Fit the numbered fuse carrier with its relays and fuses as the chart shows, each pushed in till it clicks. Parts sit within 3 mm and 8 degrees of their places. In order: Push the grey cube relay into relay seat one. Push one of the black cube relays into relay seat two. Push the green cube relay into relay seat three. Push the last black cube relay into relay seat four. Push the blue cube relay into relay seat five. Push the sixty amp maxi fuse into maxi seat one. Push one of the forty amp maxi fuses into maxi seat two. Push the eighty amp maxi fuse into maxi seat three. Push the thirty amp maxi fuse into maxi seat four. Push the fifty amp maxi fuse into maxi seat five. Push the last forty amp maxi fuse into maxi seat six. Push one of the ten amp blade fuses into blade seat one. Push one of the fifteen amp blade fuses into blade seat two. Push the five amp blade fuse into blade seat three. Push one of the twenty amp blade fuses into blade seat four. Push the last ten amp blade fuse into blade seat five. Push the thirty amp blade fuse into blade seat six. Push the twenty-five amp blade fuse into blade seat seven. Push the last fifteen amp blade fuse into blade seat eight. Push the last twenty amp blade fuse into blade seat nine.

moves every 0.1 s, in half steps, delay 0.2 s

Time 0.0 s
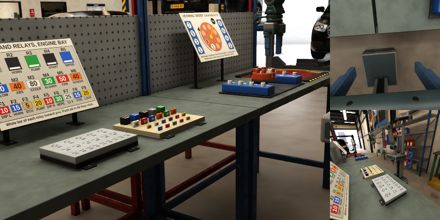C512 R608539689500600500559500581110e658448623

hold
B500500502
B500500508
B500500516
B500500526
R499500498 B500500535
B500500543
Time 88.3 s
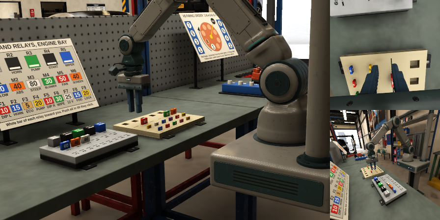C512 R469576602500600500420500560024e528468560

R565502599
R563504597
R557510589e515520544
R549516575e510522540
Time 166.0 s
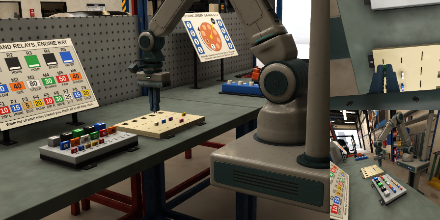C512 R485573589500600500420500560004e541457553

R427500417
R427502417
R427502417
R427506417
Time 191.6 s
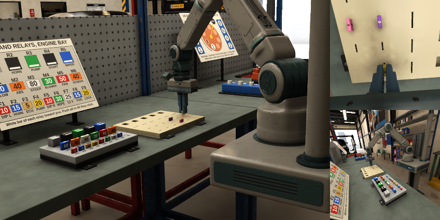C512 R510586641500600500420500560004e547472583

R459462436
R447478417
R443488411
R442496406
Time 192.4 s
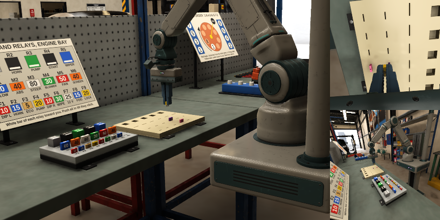C512 R494574614500600500420500560004e544462566

R440500407
R439500406
R439500406
R439502406
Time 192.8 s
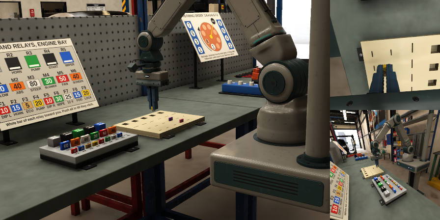C512 R482574595500600500420500560004e540460558

R441504409
R446512415
R453520428e463510470
R466530445e463514480
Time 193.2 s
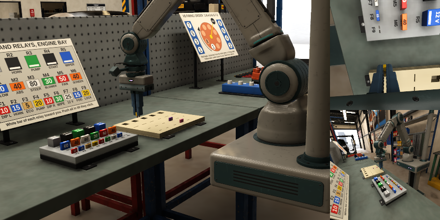C512 R470574576500600500420500560004e534461551

R477536462
R487534480
R494528492
hold
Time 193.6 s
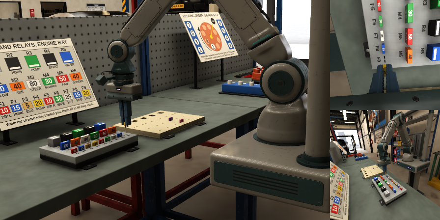C512 R463580564500600500420500560004e527463547

R500506500
hold
hold
R501502502
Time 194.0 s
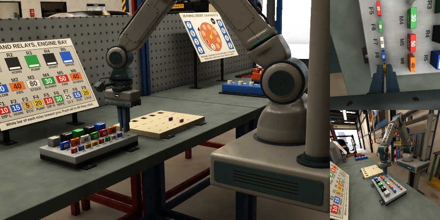C512 R462583563500600500420500560004e525465548

R501506502
R501510502
R500514500
R500514500
R500516500
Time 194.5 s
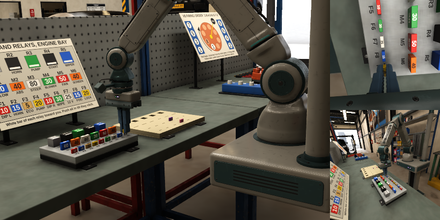C512 R462584563500600500420500560004e524465548

R500520500
R500522500
hold
hold
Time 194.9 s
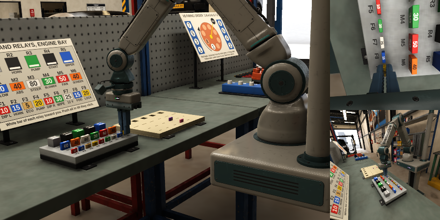C512 R462586563500600500420500560004e523466548

R500508500
R500502500
R500500500
hold
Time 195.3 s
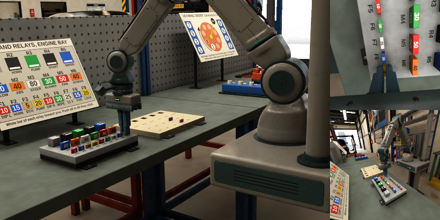C512 R462586563500600500420500560004e523466548

hold
R500500500500500500516
hold
hold
hold
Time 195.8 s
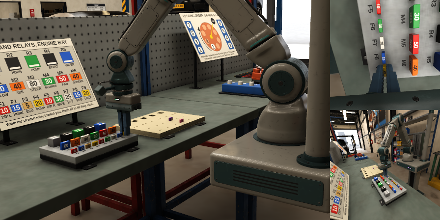C512 R462586563500600500420500560018e523466548

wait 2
R500482500
R502462499500500500524
R503432498
R508414494500500500540
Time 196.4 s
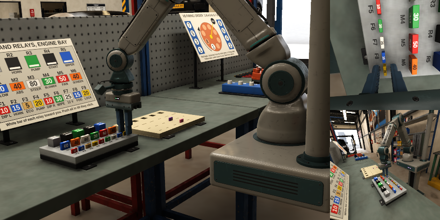C512 R462584563500600500420500560020e524466548

R516406488500500500533
R522414483500500500538
R521436484
R516458488
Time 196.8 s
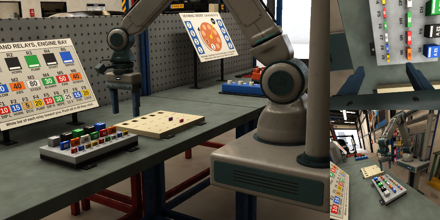C512 R464568561500600500420500560092e533459544

R508480494
hold
hold
R501502502
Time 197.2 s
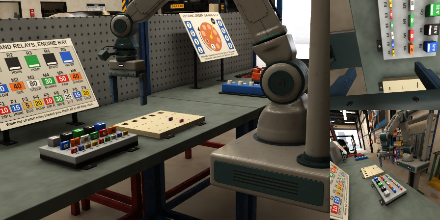C512 R467560559500600500420500560110e540455541

hold
hold
R500500500
hold
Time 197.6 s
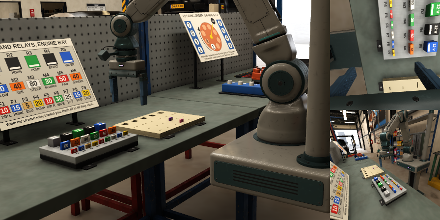C512 R467560559500600500420500560110e540455541

hold
hold
hold
hold
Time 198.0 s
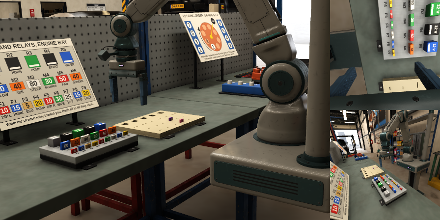C512 R467560559500600500420500560110e540455541

hold
hold
hold
hold
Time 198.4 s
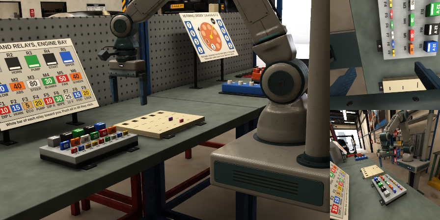C512 R467560559500600500420500560110e540455541

done
